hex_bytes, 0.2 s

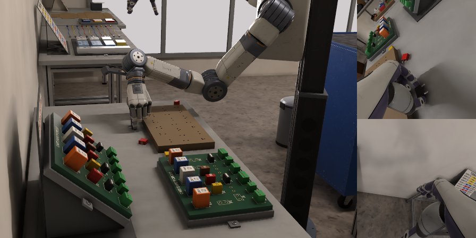R -144 227 1930, 0 100 0, -99 0 17, 96, tips 15 -12 123, 21 106 124, 4 106 125, -13 107 122, -28 104 102. L -132 543 1410, 0 100 0, -25 0 97, 11, tips 15 -28 124, 15 -65 125, 6 -44 73, -10 -40 65, -22 -39 59. Base. Camera 554, 1 35 94, 100 -4 0

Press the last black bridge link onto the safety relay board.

8008008008008008000008008008008008008008008008008008008008008008008037FD7B9800800800FFF8017C67ED8068257F68007FE7ED8008007F38068007F3800800800
